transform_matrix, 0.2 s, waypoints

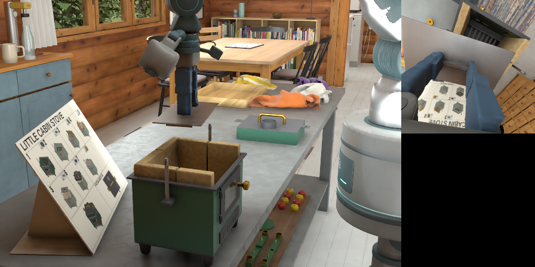R 578 162 307, 0 -1 -100, 16 99 -1, 49. Base. Camera 479 1291 590, 5 -96 -29, -100 -5 0
matrix: -0.987 0.160 0.003 0.578 0.160 0.987 -0.006 0.162 -0.004 -0.005 -1.000 0.307; gripper: 0.049
base: 0.000 0.000 0.000

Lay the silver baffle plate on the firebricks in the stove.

matrix: -0.964 0.267 0.009 0.597 0.267 0.964 -0.004 0.213 -0.009 -0.002 -1.000 0.295; gripper: 0.040
